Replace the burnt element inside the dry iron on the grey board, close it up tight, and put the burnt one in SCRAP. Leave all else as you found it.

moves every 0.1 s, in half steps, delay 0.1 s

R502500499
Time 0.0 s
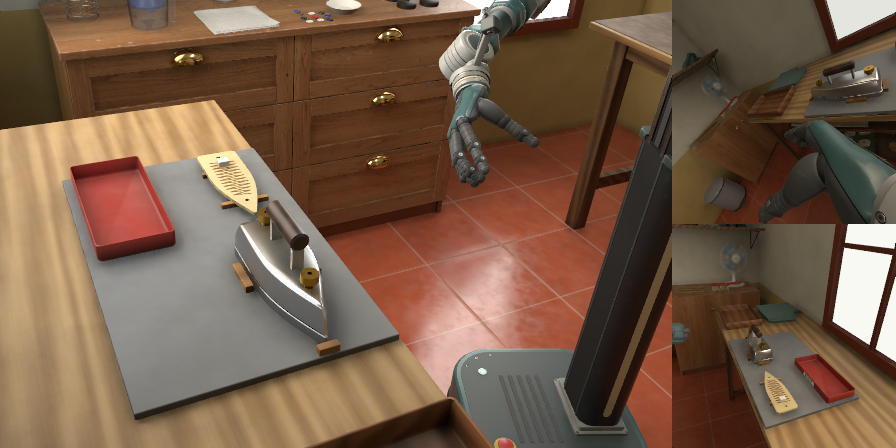C534 R573621487562538432423514438096t515488623i521606624m504606625r487607622l472604602e603588606

hold
R500502500504500499500
R500504503509498498500
R499508508514496495500e476490508
R495512514520496493500e464484512
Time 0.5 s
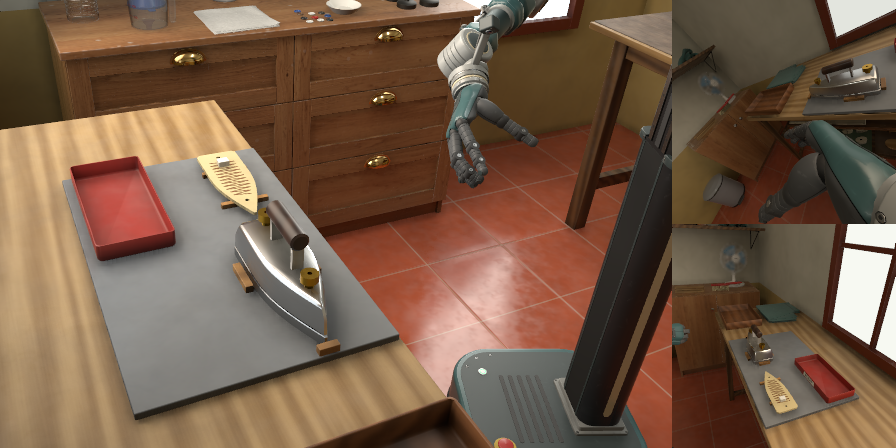C534 R573622488564541435424518437096t515488623i521606624m504606625r487607622l472604602e601587606

R490516520527498493500e456478515
R481520529532500494500e452474516
R472524536538504494500e447468516
R462526546544510495500e443462520
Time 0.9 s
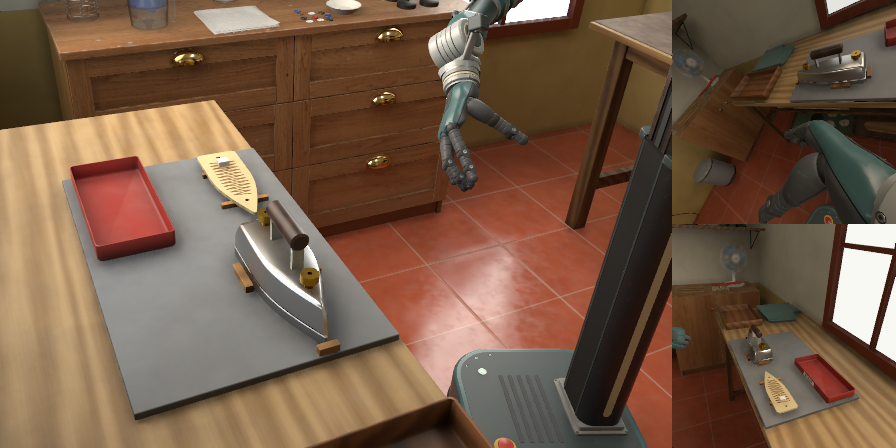C534 R569627495566551445425536444096t515488623i521606624m504606625r487607622l472604602e591582609

R449526555546518498500e441456521
R435524563548526502500e442452523
R423518571548532507500e444448521
R412510580547538513500e447444526
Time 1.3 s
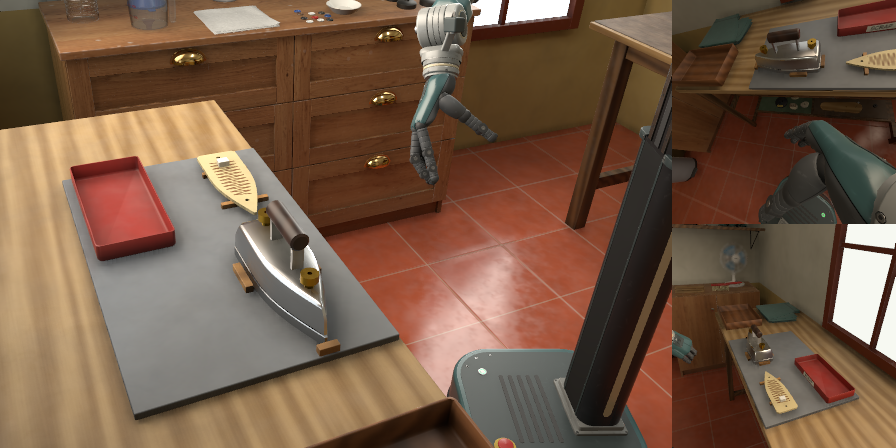C534 R557632506559566453419549467096t515488623i521606624m504606625r487607622l472604602e582575612

R406500589541544519500e454438529
R403488598539546526500e462434533
R407478606534546532500e471432539
R413466608529544536500e481434541
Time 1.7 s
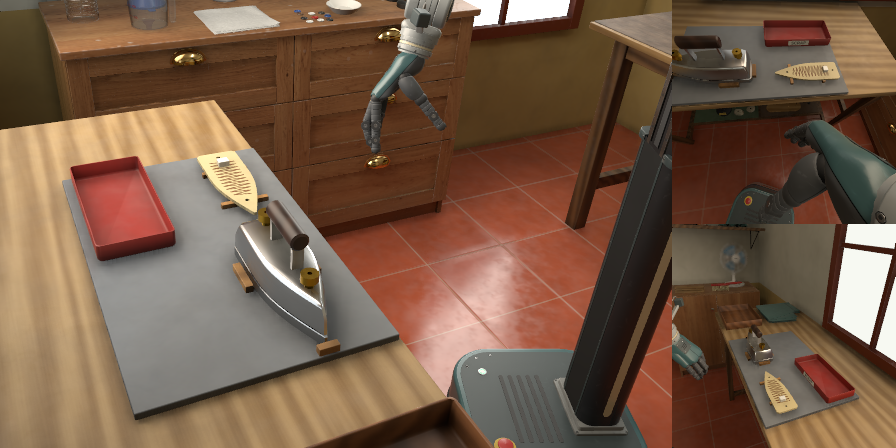C534 R534631529529588462408536512096t515488623i521606624m504606625r487607622l472604602e571559620

R424458606522540536500e491436542
R437452596516534535500e500440540
R450454581511528532500e503450535
R465460563507520527500e506460528
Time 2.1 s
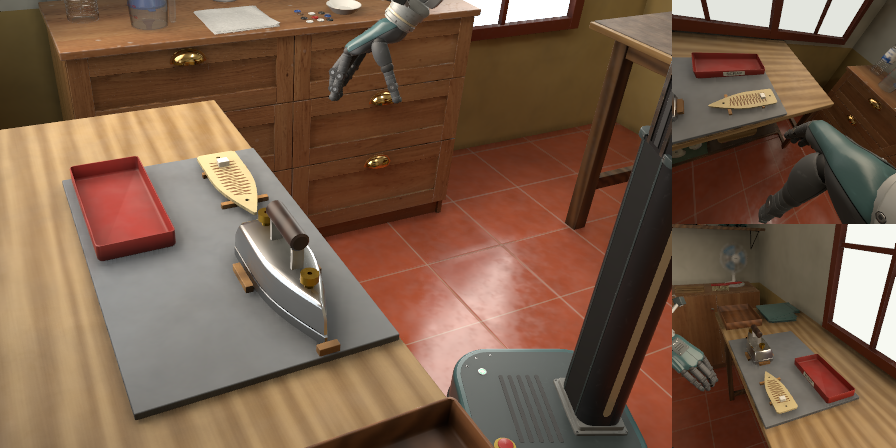C534 R518622550497595470408510539096t515488623i521606624m504606625r487607622l472604602e570547629

R476470542504514519500e506474518
R490482520503508510500e504486509
R498494507e502496503
Re501498502
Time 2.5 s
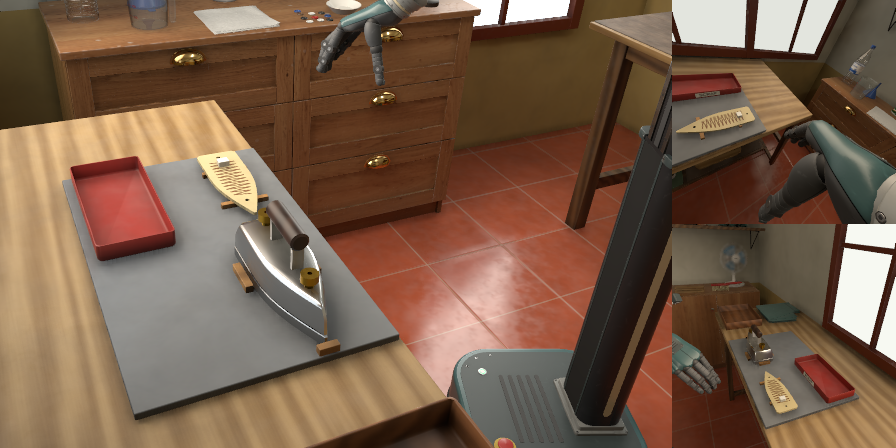C534 R514618556486595472411500545096t515488623i521606624m504606625r487607622l472604602e571544631

hold
R503498498
B501500501
B504500508
B510501521
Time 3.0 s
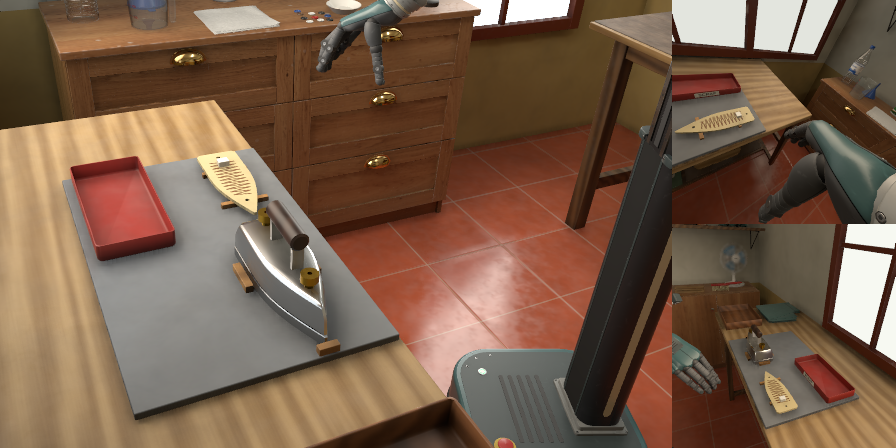C534 R514618556486595472411500545096t515488623i521606624m504606625r487607622l472604602e570543631

B517501536
B524502550
B530503561
B534504569
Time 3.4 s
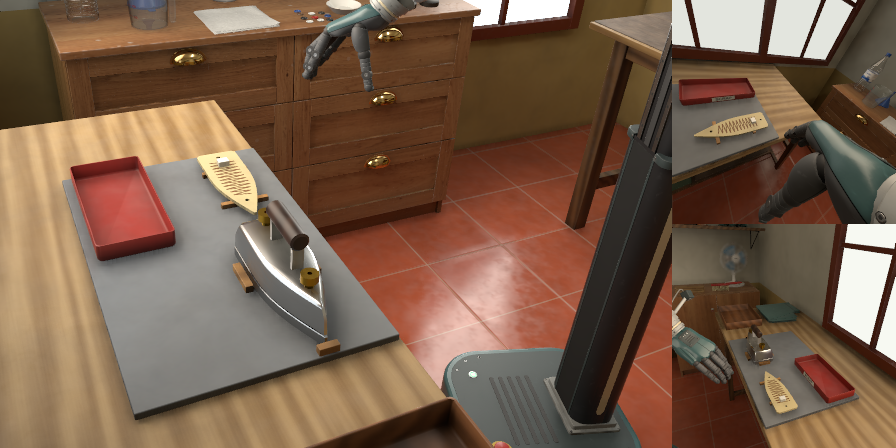C534 R505618541490595471406500535096t515488623i521606624m504606625r487607622l472604602e548543619

B537504574
B537504577
B537504578
B536504575
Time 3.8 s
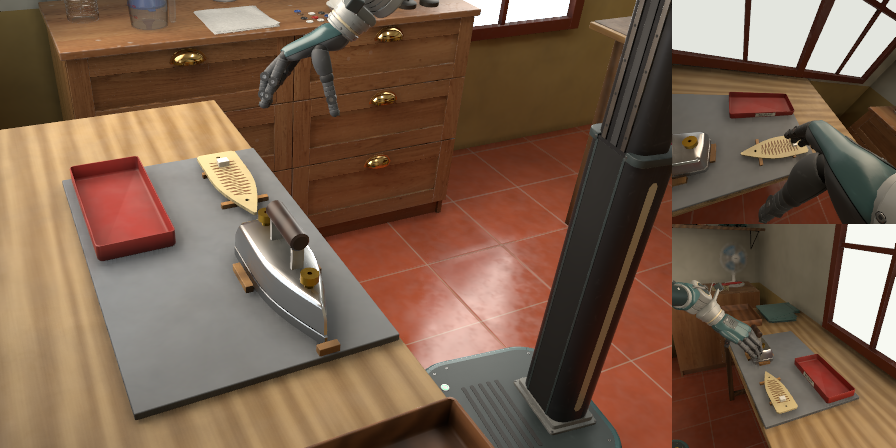C534 R490618509496595469401501514096t515488623i521606624m504606625r487607622l472604602e515543594

B533504569
B529503560
B524502550
B518501537
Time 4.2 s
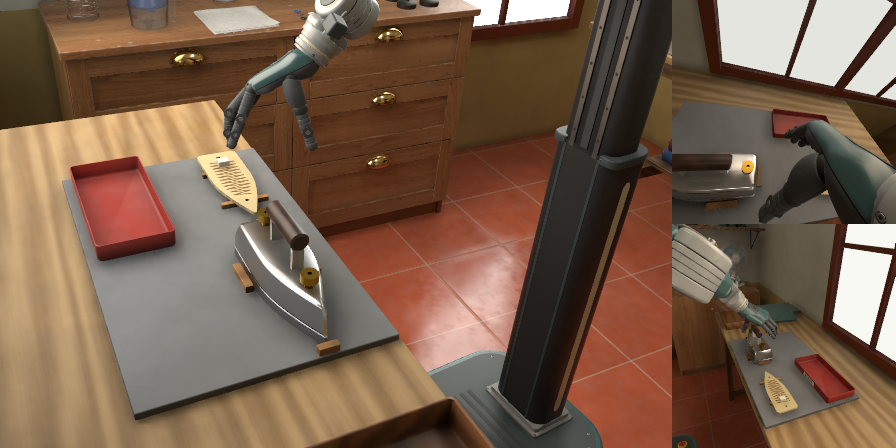C534 R483618478502595469400501494096t515488623i521606624m504606625r487607622l472604602e493543569

B511501523
hold
hold
hold
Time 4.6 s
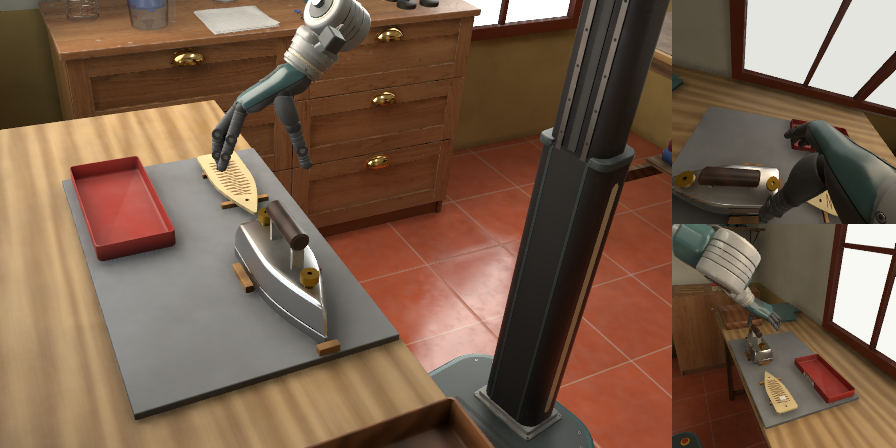C534 R483618468504595470401501489096t515488623i521606624m504606625r487607622l472604602e489543563

hold
hold
hold
hold
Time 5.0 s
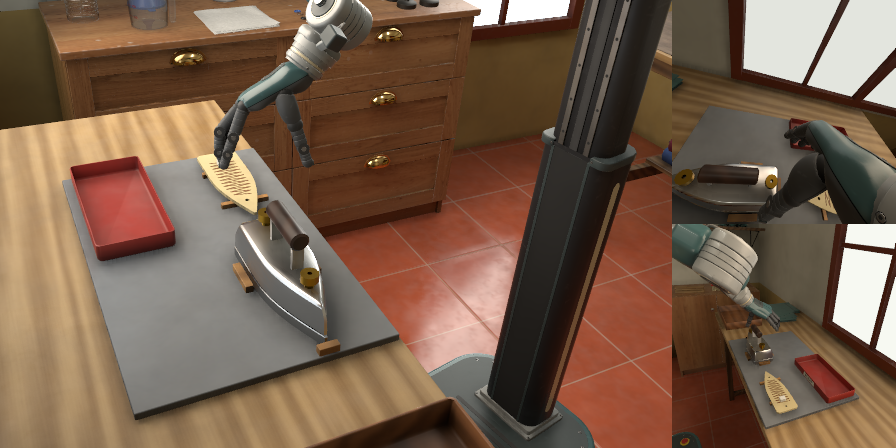C534 R483618469504595469401501489096t515488623i521606624m504606625r487607622l472604602e489543563

hold
hold
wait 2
Ri499500500m500491500r500498500
Ri497500500m500470494r500475500l501490505
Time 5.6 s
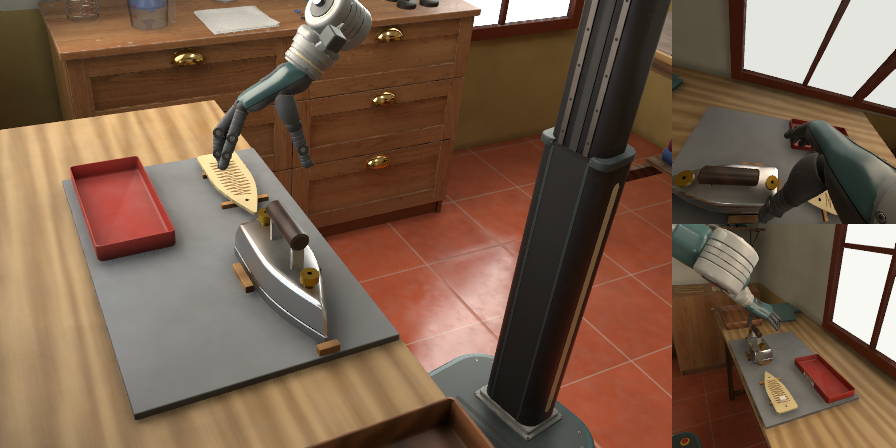C534 R483618469504595469401500489096t515488623i521606624m504606625r487607622l472604602e489543563

Ri495500500m501448474r501445484l504460505
Ri495500500m502450454r502441458l507438483
Rm502471458r502463446l506449456
Rm501491476r501488463l503477457
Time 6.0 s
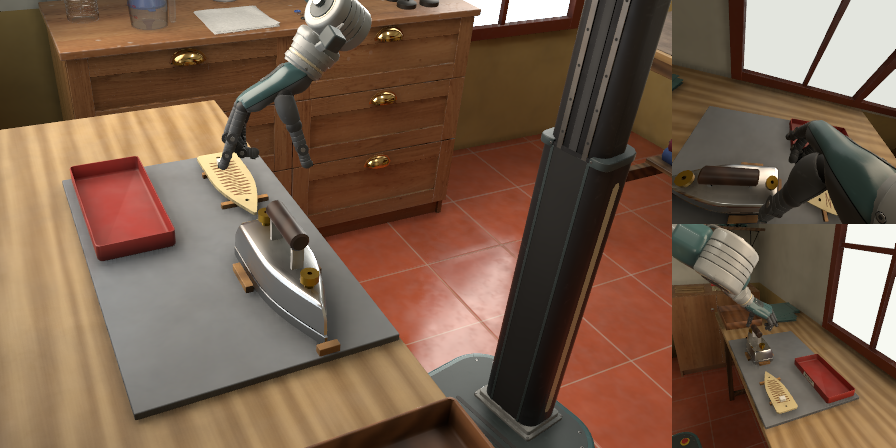C534 R483618469504595469401500489073t515488623i516605624m505547589r489544592l477549597e489543563

Rl500498474
Rm500500498r500501497l500500494
Rm500500499l501500498
Rl501500498
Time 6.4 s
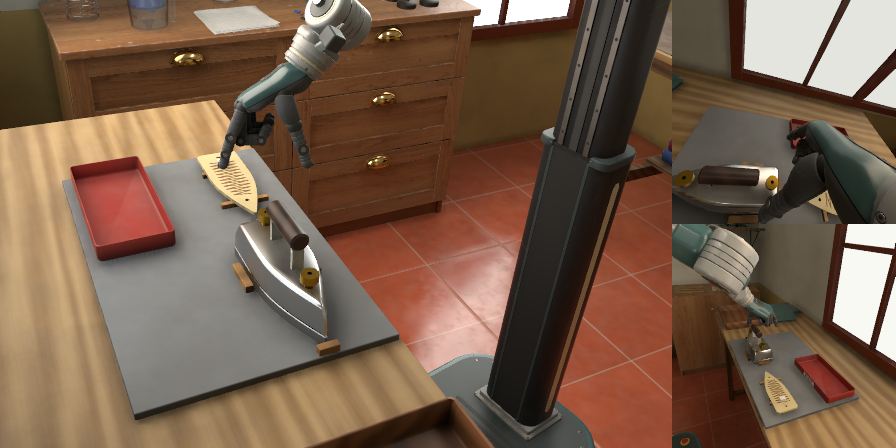C534 R483618469504595469401500489072t515488623i515605624m506544575r490541567l479538561e489543563

Rr500500499l501500498
Rl500500499
Rl500501499
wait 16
R503502500t500503501i500491502
R503506500t500509502i500486502
R503514500500498500500t500511501i500484501
R503518500t500512500i500488500
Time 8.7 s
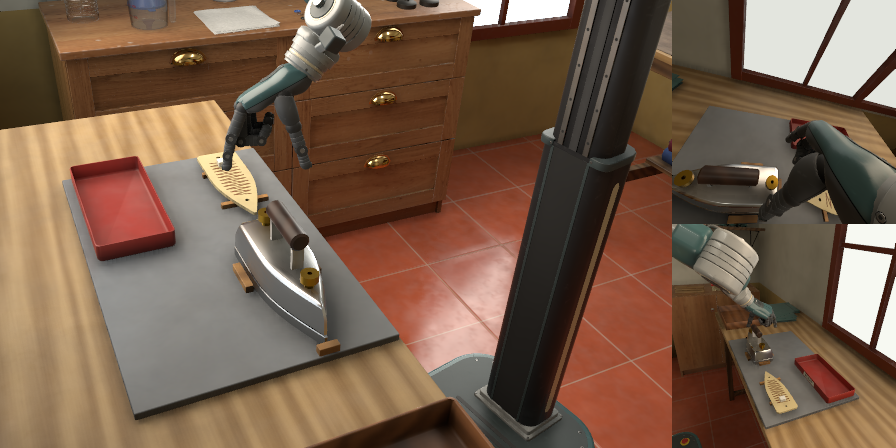C534 R483619469504595469401500489060t515494625i515594626m506544574r490540566l479539559e489544563

R504520502500496500500t500510500i500489500
R506520501t500511500i500488500
R504522502t500512500i500488500
R504522502500498500500t500510500i500495500
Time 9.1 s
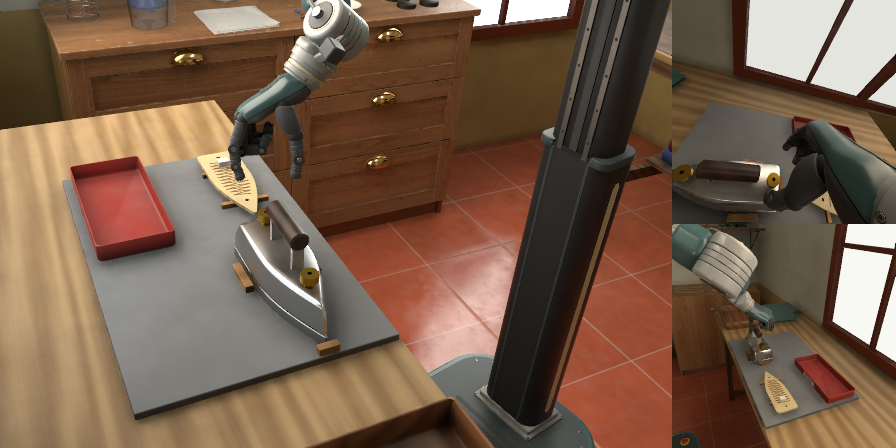C534 R483623469505595469401501487039t515508625i515578626m506544574r490540566l479539559e490546562

R504522502500496500500t500510500i500495500
R502520503501496502500t500509500
R504522502t500509499i501486498m500500499r500500499l500500499
R504522502498496501500t500500499i500498500m501500500r501500500l501500500
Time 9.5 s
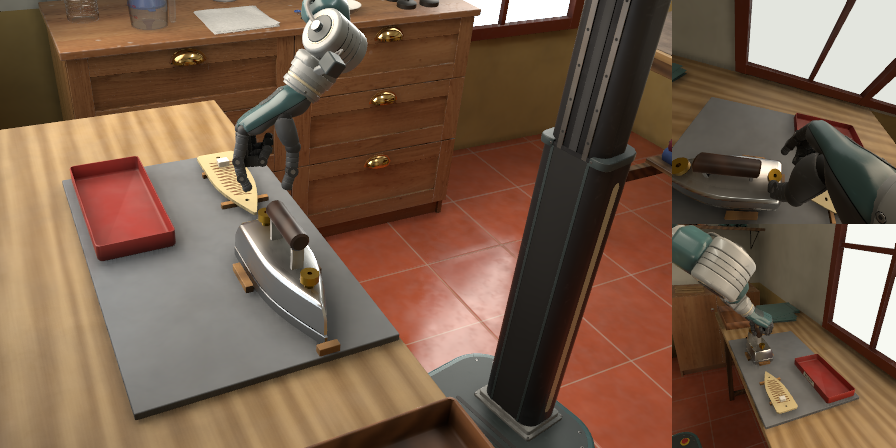C534 R483628470505595470401500484023t515520625i515572626m506544574r490540566l479539559e491548562

R504522502t500502500i500498500m500500501
R502520503500498500500t500500501i499505501m500500501r500500501l500500501e500502497
R504520502500498500500t500501500
R501520502500496500500
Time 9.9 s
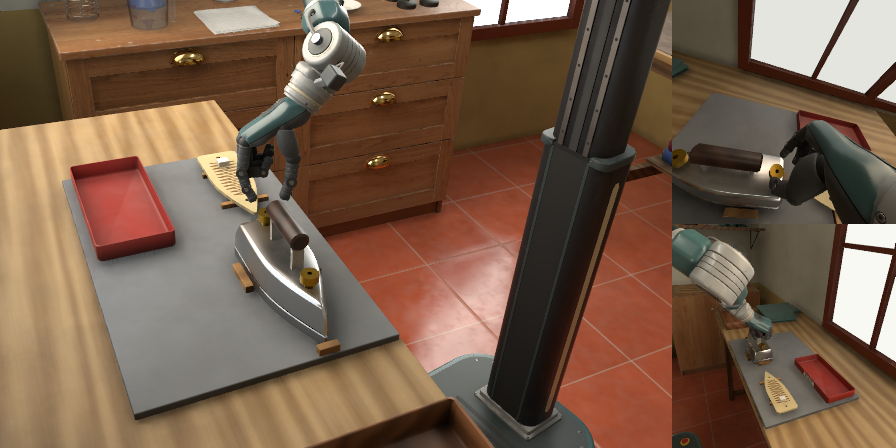C534 R483633471506595470402500482020t515522625i515570626m506544575r490540566l479539560e491549562

R504522502
R503522500
R504520499
R503518500501498502500
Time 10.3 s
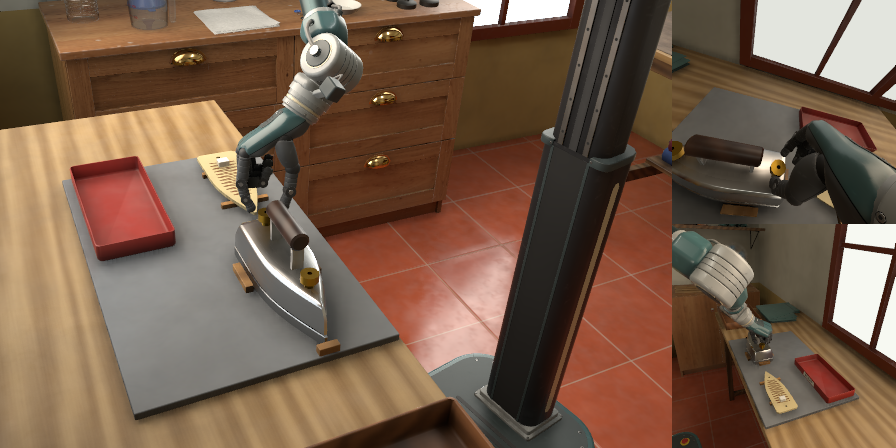C534 R483638471507595470402501481020t515522624i515571626m506544575r490540566l478539560e492551561

R503514500
R503510500
hold
R502500499
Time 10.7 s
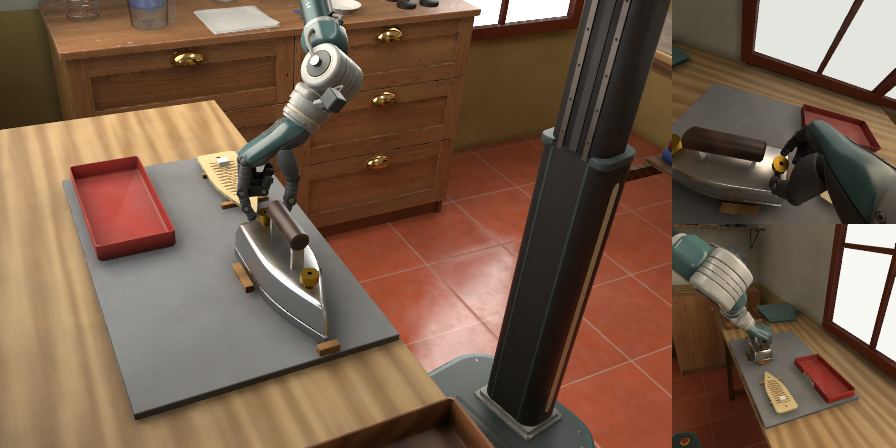C534 R483641471506595470402500480020t515522624i515571626m506544575r490540566l478539560e493553561

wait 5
R504498499
hold
hold
hold
hold
R504498502t500502500i500496499
Rt500508501i501490500
Rt500511500i501487500
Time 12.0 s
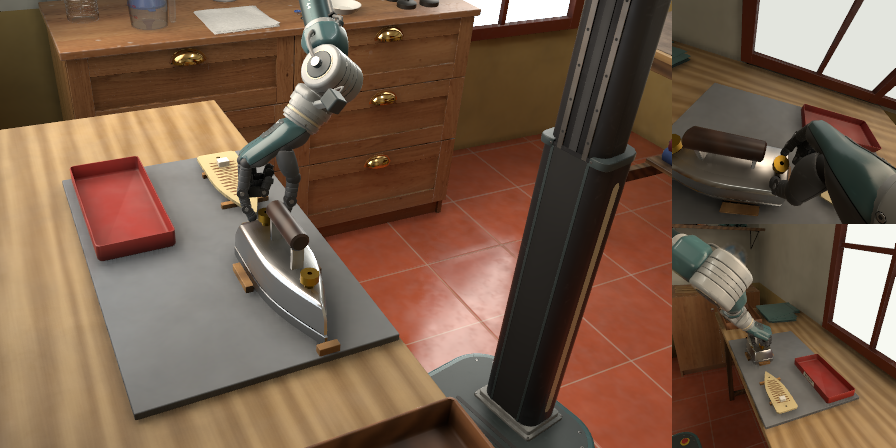C534 R484640471506595470402500480018t515523624i515569625m506544575r490540566l478539560e493552561

Rt500511500i500501500
Rt500503498i500493497m500500499r500500499l501500499
Rt502520492i504475489m500500497r500500498l501500498
Rt504535482i508458478r500500497l501500497
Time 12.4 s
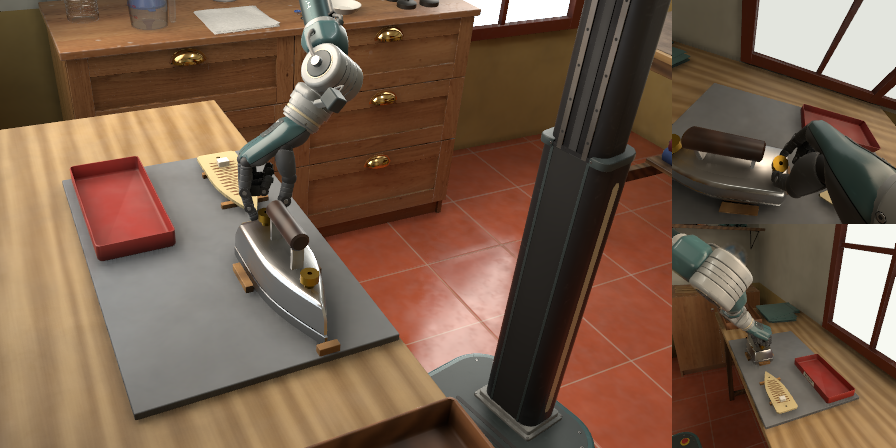C534 R484640471506595470402500480009t515531624i515567626m506544574r490540566l479539559e493553561

Rt506542476i511454471m500500497r500500497
Ri510455472m500500497r500500497l501500497
Rt505542476i510454471m500500497r500500497
Rm500500497r500500497l500500498
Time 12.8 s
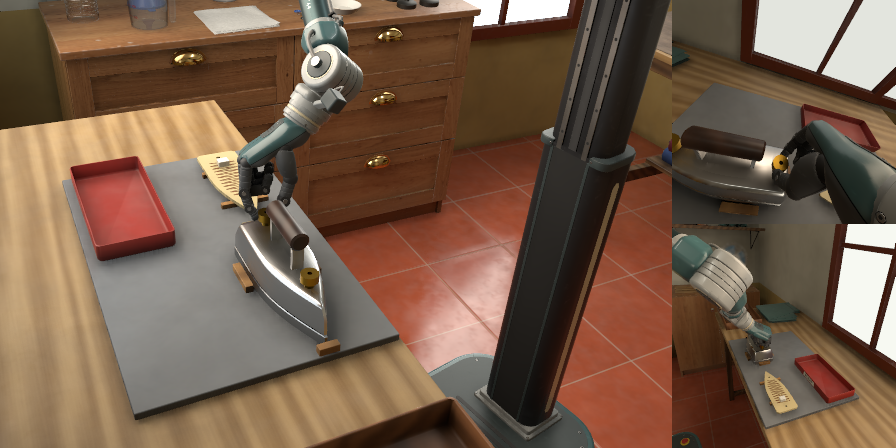C534 R484641471506595470402500480006t516534623i515566625m507544570r490540562l479539556e493553561

Rt505540477i511452471m500500497r500500497l500500498
hold
R502498499500490500500m500500497r500501497l500501498
R502498499500480500500
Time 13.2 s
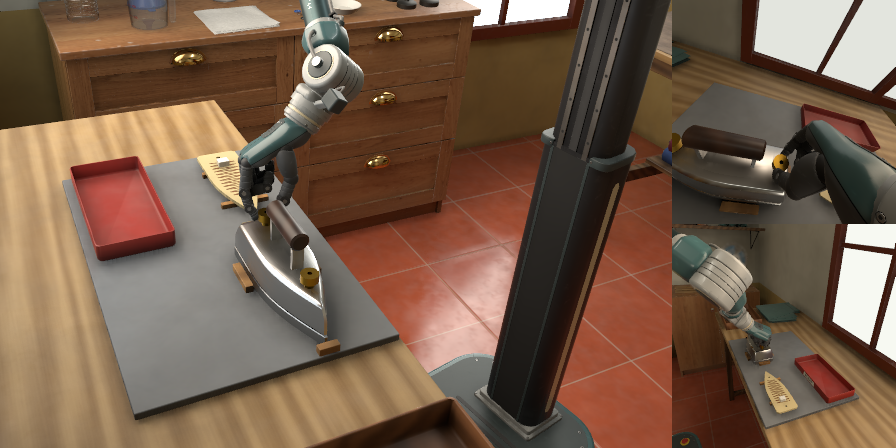C534 R484641471506595470402500480006t516534623i515566625m507544567r490540559l479539554e493553561

R500498500499476498500m500500497l500501498e493480510
R502498499499476498500
R502498499500476500500t502540477m500501498r500501499l500501499
R502496499500476500500
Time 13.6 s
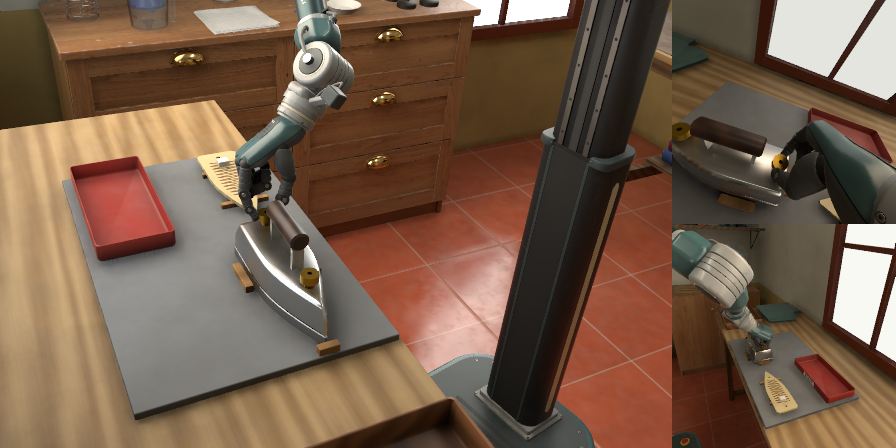C534 R483641472511595472407500464007t519534623i515566625m507544564r490541557l478541552e492549563

R503496498500484500500
Rt499540477r499502499
hold
hold
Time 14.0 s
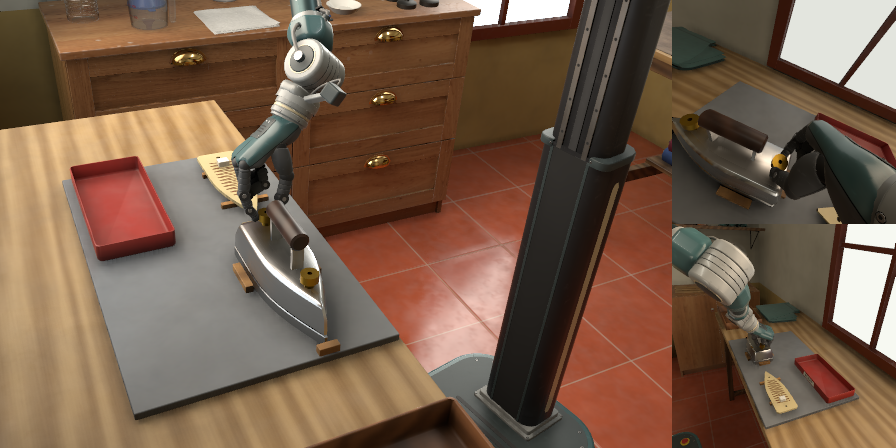C534 R483641472513595473410500456007t521533623i515566625m507545563r490543556l478541551e492548564

R503496498499486498500
R502496496499476498500
R502496496500480500500t497540477i510452471
hold
